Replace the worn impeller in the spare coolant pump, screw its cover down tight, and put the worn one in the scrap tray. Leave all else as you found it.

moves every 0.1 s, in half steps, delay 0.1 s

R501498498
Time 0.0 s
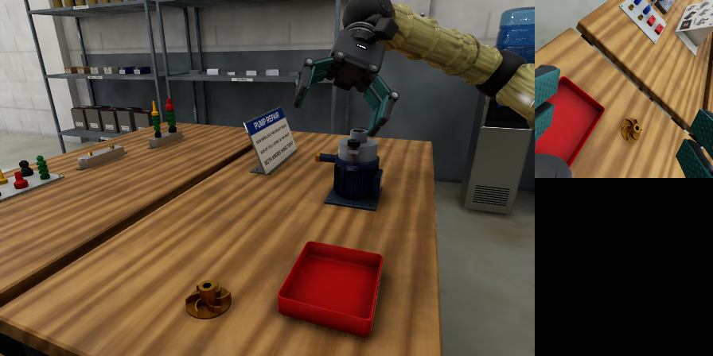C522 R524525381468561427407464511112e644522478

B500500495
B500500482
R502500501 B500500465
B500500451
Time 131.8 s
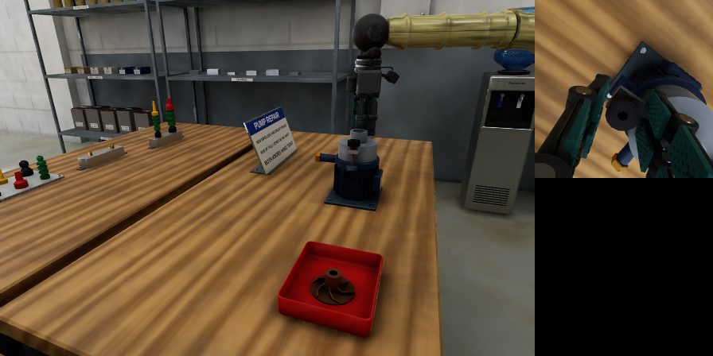C522 R560553478500600500503500400037e680501470

R501502498501398498500e499522511
R499498497501398498500
R499498497500398500500
R501498498500400500500e498520508
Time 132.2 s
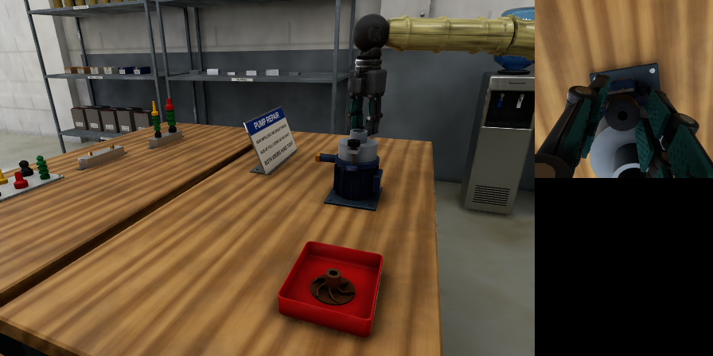C522 R560553478500600500573500431037e680505472

R501500498499398497500
R498500499499396497500e496520509
R498498499500398500500
R501500498500398500500
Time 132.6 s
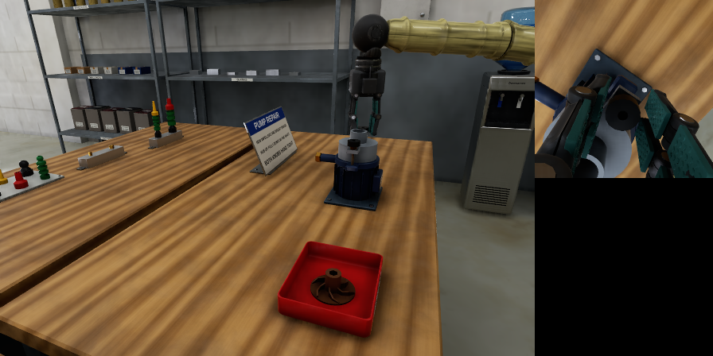C522 R560553478500600500600500502037e680509474

R499498497500398500500e498516505
R499500497501406498500
R500500500501420498500
R500498500500450500485
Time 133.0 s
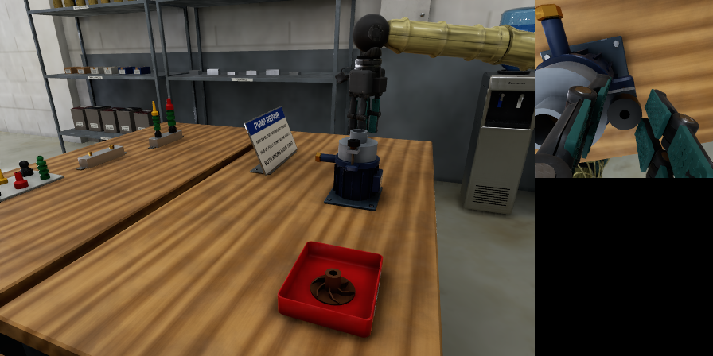C522 R560553478500600500572500570037e679512475

R499498497500500500500
R499498497500546500500e500498500
R501498498500578500500
R501498498499596502500
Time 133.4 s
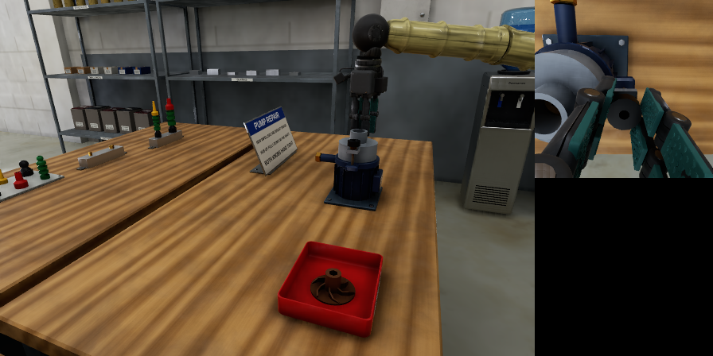C522 R560553478500600500568500574027e679513475

R501498498501602503493e502488495
R501498498502602501500
R501498498499602502504
R501498498499602502500e502486495
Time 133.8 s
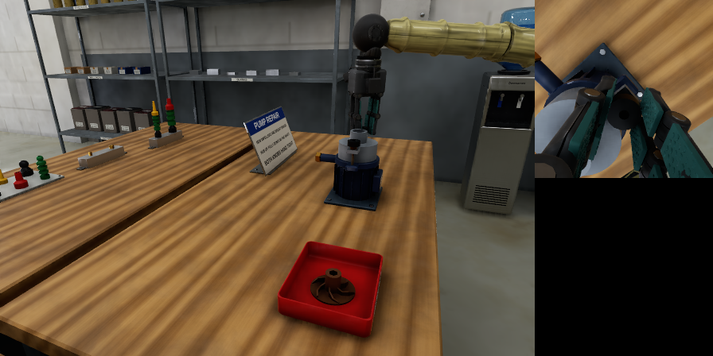C522 R560553478500600500600500507026e680509474

R501498498502600501500
R501498498501602503500e503486493
R501498498501602503500
R503498499501602503500
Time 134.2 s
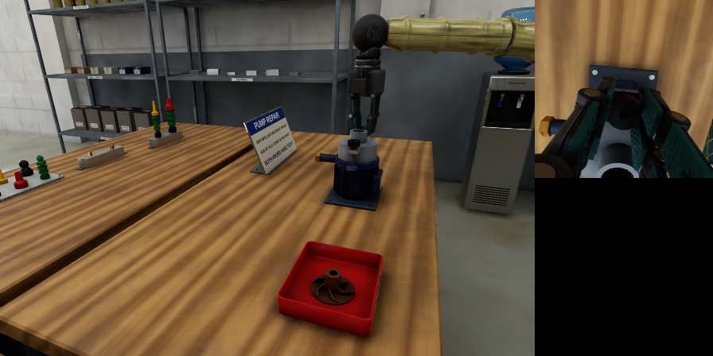C522 R560553478500600500576500435026e680506472

R503498499502602501500e503482493
R503498499502600501500
R503498499502602501500
R503500499502602501500e501478487
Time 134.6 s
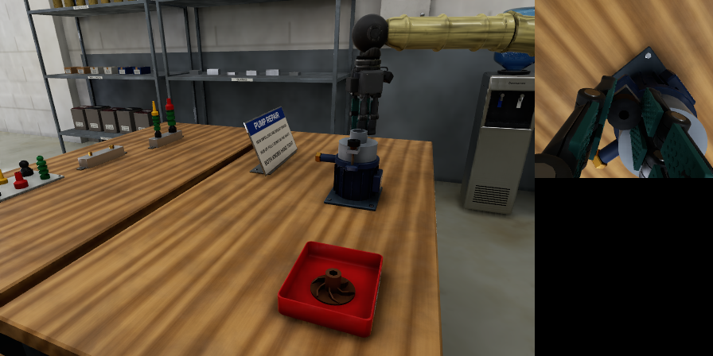C522 R560553478500600500510500400026e680502470

R503500499502602501500
R503500499502604501500e500476487
R503500499500604500500
R503500499500606500500e499472484
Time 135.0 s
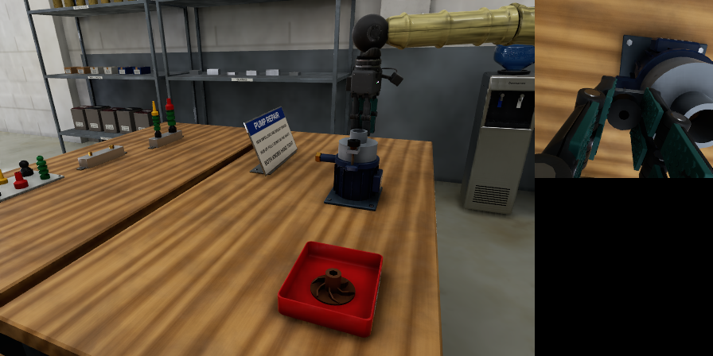C522 R560553478500600500437500422026e680496467

R503500499500606500500
R503498499500606500500e498468481
R503498499500606500500
R503498499500606500500e496464476
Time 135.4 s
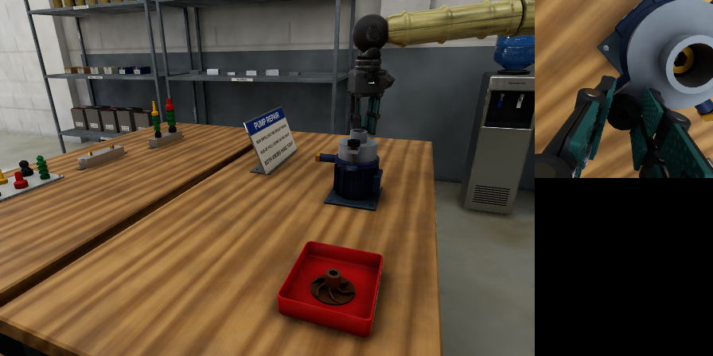C522 R560553478500600500400500493026e680490464

R503498499502608501500e496464474
R503498499502606501500
R503498499502598501500e494460471
R503498499502582501500
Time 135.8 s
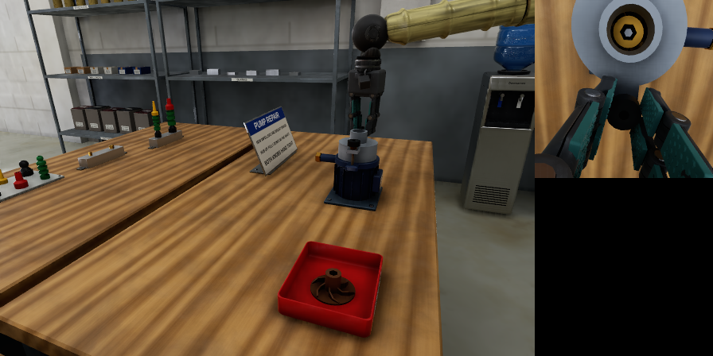C522 R560553478500600500426500567026e678481458

R503498499502556501500
R503498499502526501500
hold
hold
